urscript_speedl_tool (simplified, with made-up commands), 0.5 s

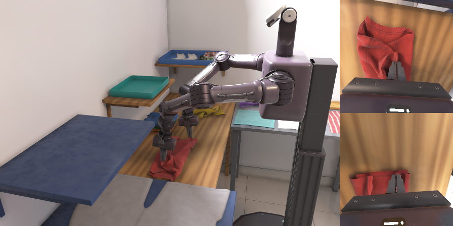R 97 804 1550, 10 99 -3, 95 -10 -29, 2. L -60 792 1279, -11 99 3, -95 -12 29, 2. Base. Camera 1624, -1 39 92, 100 3 0

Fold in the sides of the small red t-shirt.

right: speedl(in_tool([-0.003, 0.029, 0.001, -0.21, 0.00, 0.00]), a=5)
right: rq_move(255)
left: speedl(in_tool([-0.009, -0.041, -0.002, 0.31, 0.02, 0.00]), a=5)
left: rq_move(255)
set_base([0.000, 0.000, 0.000])
